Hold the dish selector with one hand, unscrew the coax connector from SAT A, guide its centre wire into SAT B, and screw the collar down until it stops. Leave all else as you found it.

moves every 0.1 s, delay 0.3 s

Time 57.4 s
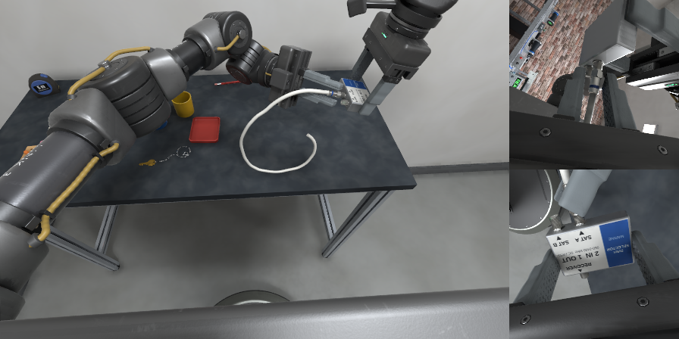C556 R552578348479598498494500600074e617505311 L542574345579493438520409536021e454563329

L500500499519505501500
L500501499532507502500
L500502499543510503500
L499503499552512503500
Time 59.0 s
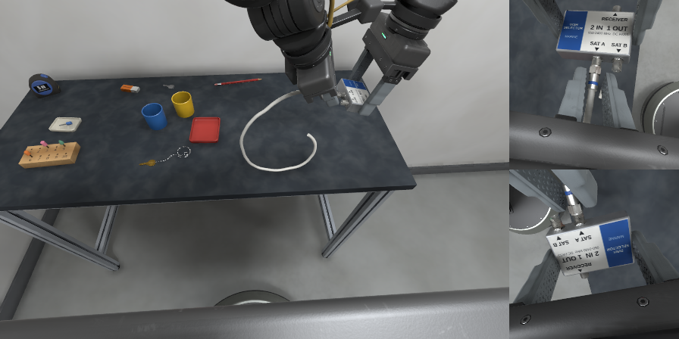C556 R552579348479598498494501600074e617506311 L540576347551580532496539408019e445503318

L501498501526506501482
L500499501514503500500
L500500500505501500500
hold
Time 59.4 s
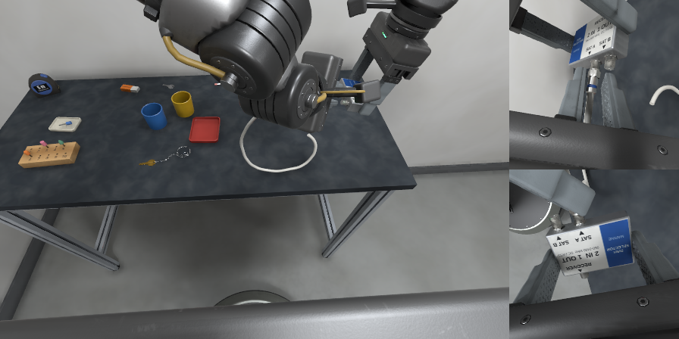C556 R552578348479598498494501600074e617505311 L541575348558546568481588457019e455500315

L500500500498499500500
L500500499491497499500
L500501499481495499500
L499502499468492498500
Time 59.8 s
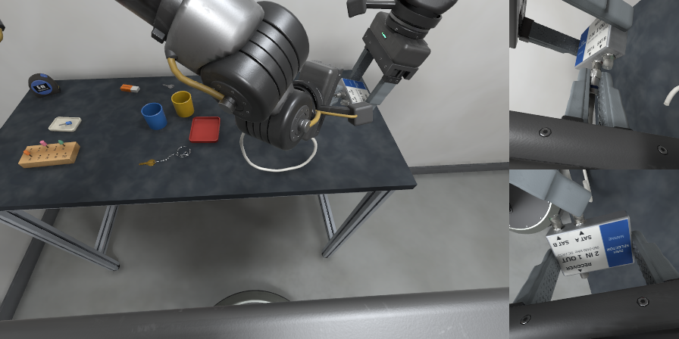C556 R552578348479598498494501600074e617505311 L541575348559540570480591464011e456501315

L499503499458490497500
L499503498449488496500e478508509
L499503497443486496500
L500502496440486496500
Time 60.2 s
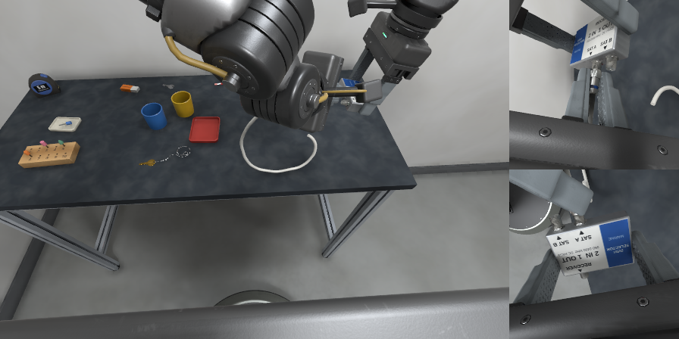C556 R552578348478598499495500600074e617506311 L541575348554560559486576436011e449500316

L500502495440486496500
L500500496439485496500
L501499495439485497500
L502498495438485497500
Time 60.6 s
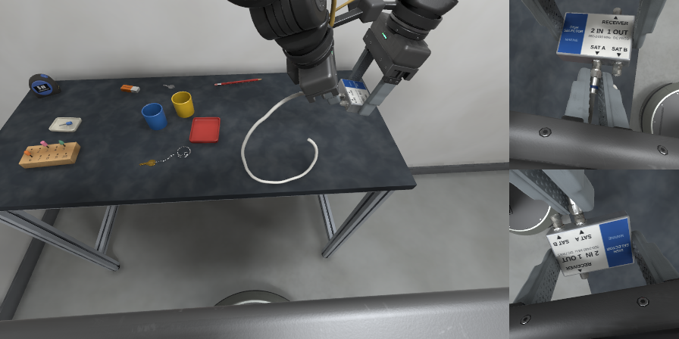C556 R552579348478598499495500600074e617505311 L541576346552585509504508400011e445511322

L502497495439485497500
L502497496440485497500
L502496497441486497500
L501497498446487497500
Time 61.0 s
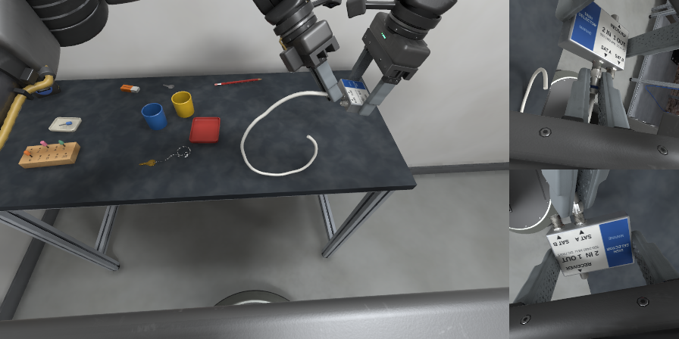C556 R552578348479598499494500600074e617505311 L541576345559570459519438424011e451525326

L501497498453489497500
L501498498463492498500
L501498498474495498510e499534498
L500499498487497499508
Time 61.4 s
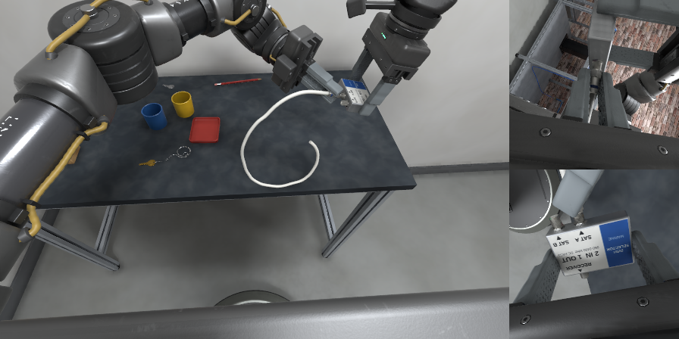C556 R552579348479598498494500600074e617505311 L541574345574515434523403504011e454554329

L501500498495499500500
L500500499
L500500499502501500500
L500500499510502501500
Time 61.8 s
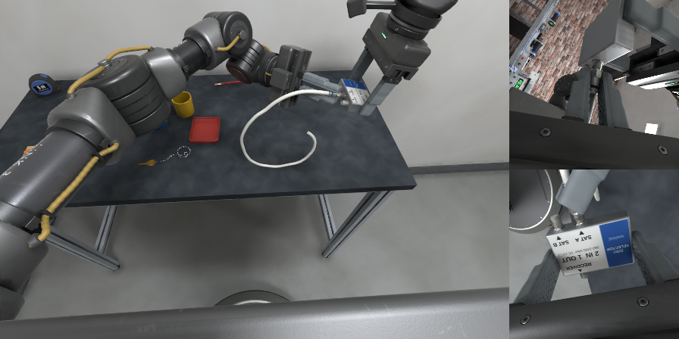C556 R552579348479598498494501600074e617505311 L541574344579492439519409536021e453563329

L500501499520505501500
L500501499532508502500
L500502499542510503500
L499502499552512503500
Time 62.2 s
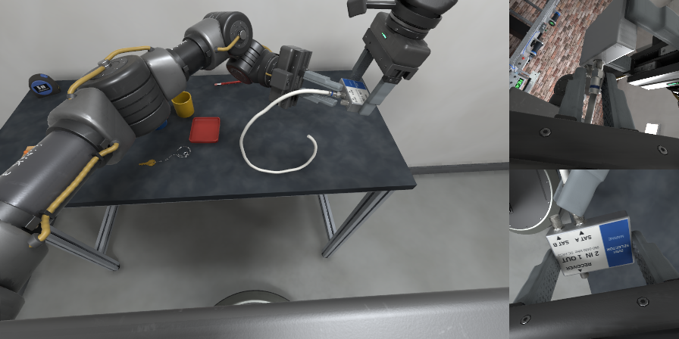C556 R552579348479598498494501600074e617505311 L542574344577498437521406528019e454558329

L498503501558513504500
L497503502561514504500e488439491
L496502503561514504500
L496501503561515504500
